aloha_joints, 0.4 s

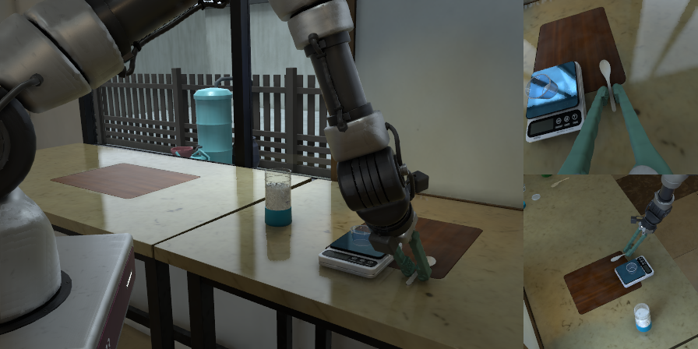R joints -25 51 -17 115 -50 -39 -150, 619 207 938, 49 45 -74, 67 -74 0, 9. Torso joints 308. Camera 270 -488 1290, 12 96 -24, 99 -13 -2
[-0.437, 0.895, -0.305, 2.000, -0.866, -0.677, -2.610, 0.10, 0.308]

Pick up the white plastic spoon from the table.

[-0.440, 0.897, -0.301, 1.999, -0.868, -0.670, -2.601, 0.00, 0.307]
